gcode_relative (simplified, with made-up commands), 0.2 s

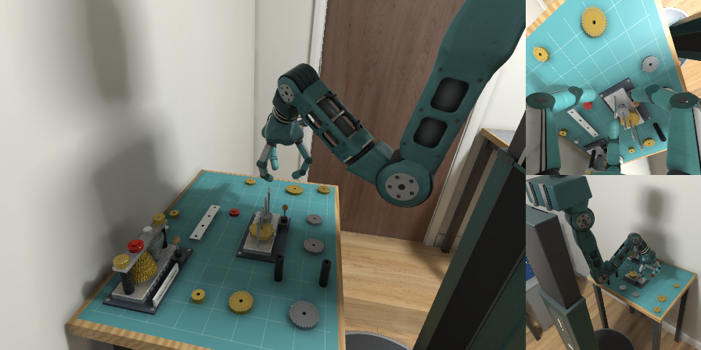R 366 -153 121, 0 1 -100, -47 88 0, 59, tips 0 -37 145, 33 19 144, -33 19 144. Base. Camera 287 497 461, 16 -87 -47, -98 -20 3

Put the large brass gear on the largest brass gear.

G91 G1 X-10.5 Y-42.3 Z-20.0 A-0.2 B0.1 C0.5 S59.1
